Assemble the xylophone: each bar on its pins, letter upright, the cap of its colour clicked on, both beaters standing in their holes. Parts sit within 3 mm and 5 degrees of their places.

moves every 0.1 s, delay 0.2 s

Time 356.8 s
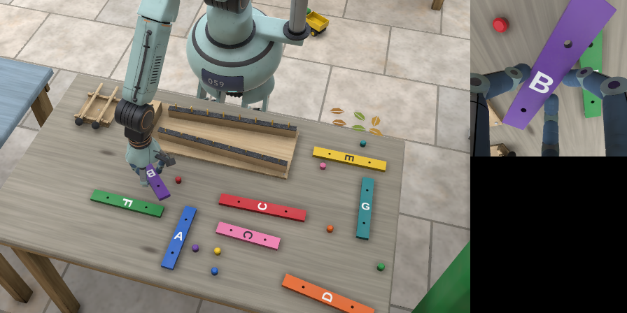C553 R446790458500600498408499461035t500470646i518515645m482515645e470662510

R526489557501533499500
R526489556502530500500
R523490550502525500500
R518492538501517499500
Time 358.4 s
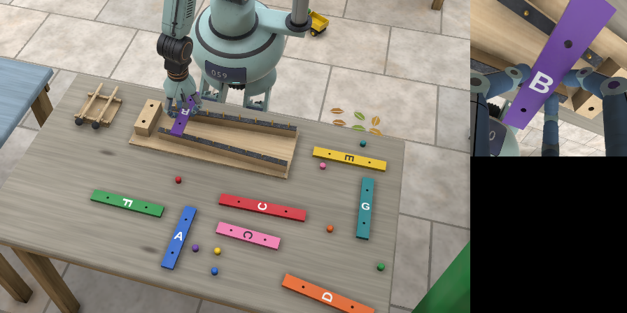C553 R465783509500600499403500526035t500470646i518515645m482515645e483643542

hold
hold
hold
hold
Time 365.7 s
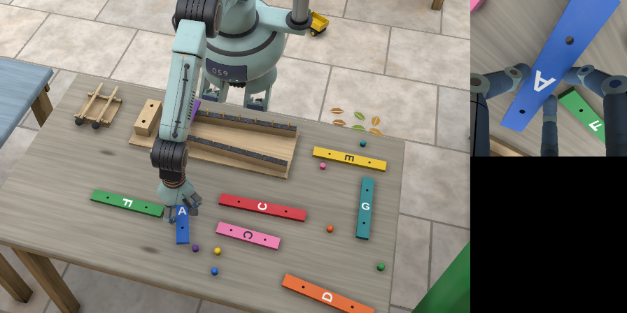C553 R468796432500600499405499468038t500469647i521514645m479514645e482686502

R507493536501461500500
R507493535501460500500
R507494535501459500500i499491498m501491498
R507494533501460500500
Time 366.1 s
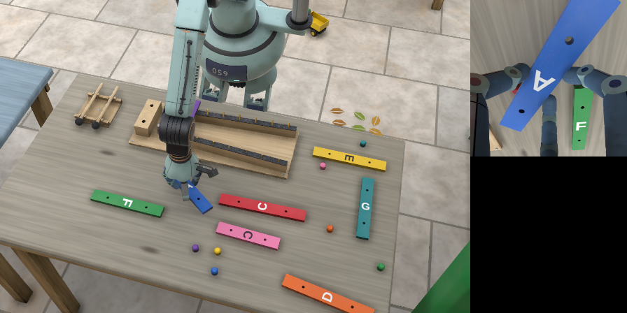C553 R470793446500600499434499425038t500469647i521514645m479513645e483672510

R507493534501460500500
R506493533501461500500
R506494533501460500500
R507494534501459500500
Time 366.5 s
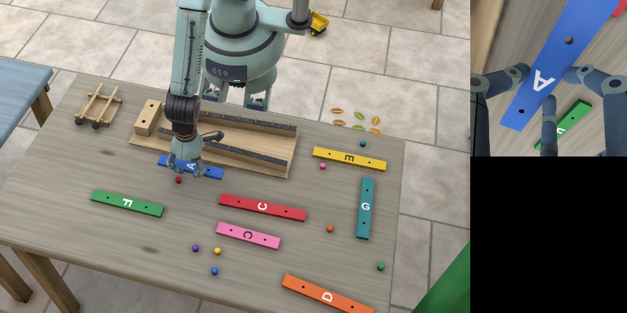C553 R473790463500600499495499400038t500469647i521513645m479513645e484663517

R507493534501461500500
R507493535501460500500
R507493536501460500500
R507493537501461500500
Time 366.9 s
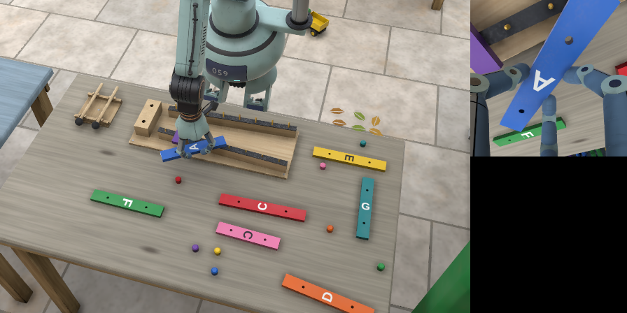C553 R476787478501600500553499415038t500469647i521513645m479513645e486655525

R508493539501461500500
R508492541500462500500
R507493538500468500500
R506494531501475500500
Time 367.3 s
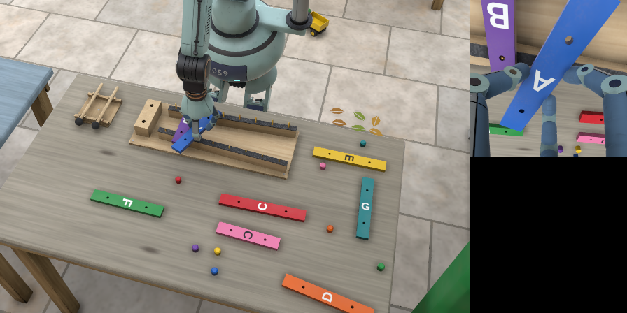C553 R479784495501600499590499457038t500469647i521513645m479513645e488647535

R504497518501486500500
hold
R500500501501499500500
hold
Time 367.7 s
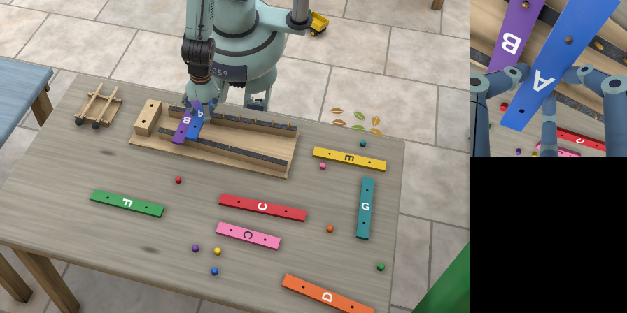C553 R481783502501600500597499474038t500469647i521513645m479513645e489643540

hold
R501504500
R502510501
R502515502501500501500
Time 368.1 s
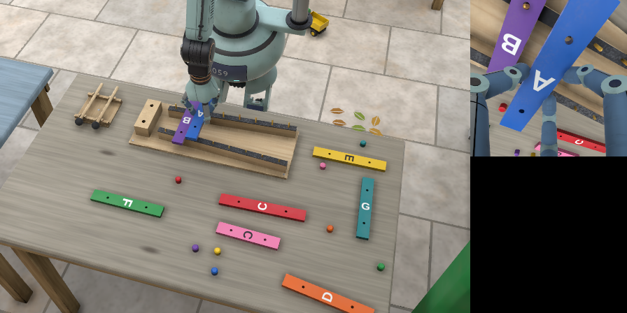C553 R481784502501600501597500474038t500469647i521513645m479513645e489644540

R502517501
R501516500
R500514500
R500513501
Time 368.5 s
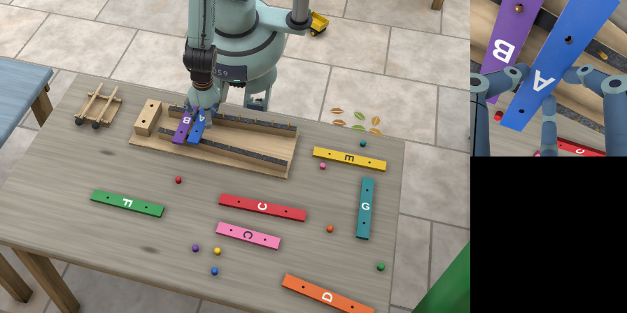C553 R481791503500600502597501474038t500469647i521513645m479513645e488648534

R500512501
R500508500
R500503500499500500500
hold
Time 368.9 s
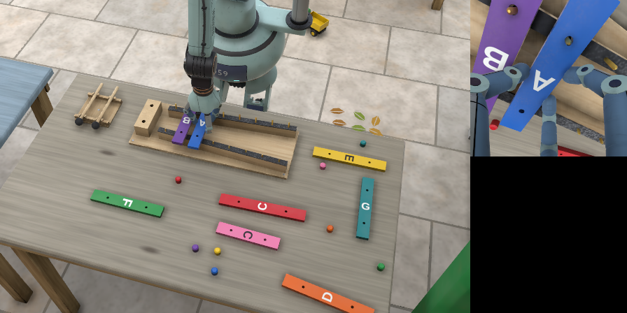C553 R481796503500600502597501474038t500469647i521513645m479513645e487651529

hold
Rt500509497i499496499m501495499
Rt500502500i500499500m500499500
Rt500498500i501501500m499501500
Rt500496500i503501500m497501500
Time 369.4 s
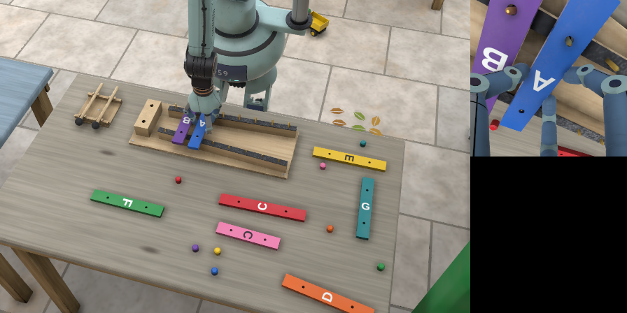C553 R481796503500600501597501474039t500468647i521514645m479513645e487651530

Rt500495499i507503500m493503500
Rt500495500i509503501m491504501
Rt500498500m493503501
Rt500498500
